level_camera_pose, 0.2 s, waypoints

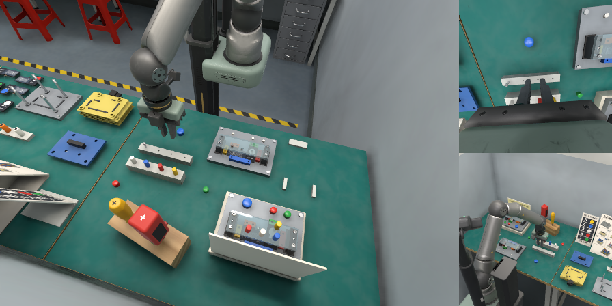R -162 518 417, 0 100 0, 96 0 -27, 18. Base. Camera 1440, 3 83 56, 100 -4 0
R460630354500600500596500473018 B500500500

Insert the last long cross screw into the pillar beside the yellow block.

R446631354500600500596500473018
